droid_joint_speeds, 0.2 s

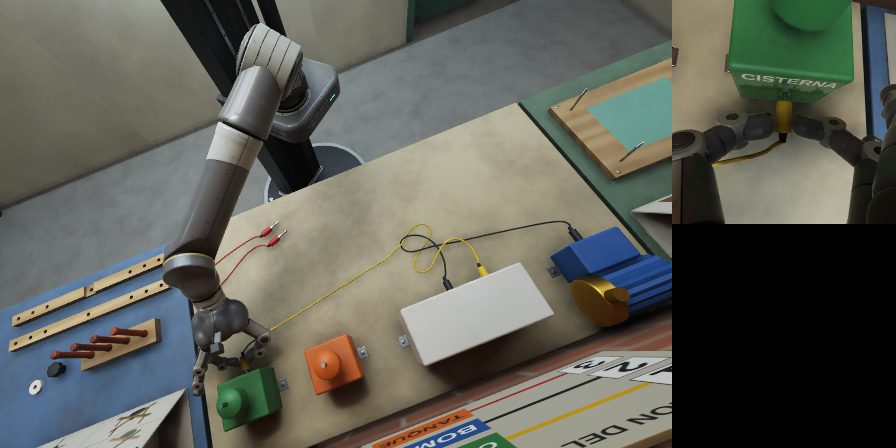R joints 36 48 -50 86 66 48 -4, 408 -704 48, 41 -48 -77, -63 -76 14, 16, tips 0 -21 158, 30 101 174, 0 18 161, -30 101 174. Torso joints 614. Base. Camera 686 -519 761, -33 26 -91, 85 50 -16

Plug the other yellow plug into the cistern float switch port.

[0.01, -0.10, 0.04, 0.20, 0.09, -0.06, -0.19, 0.93, 0.000, 0.020, -0.006, 0.000, 0.067, -0.054, 0.000, -0.028, -0.005, 0.000, 0.067, -0.054, 0.000, 0.000, 0.000, 0.00]
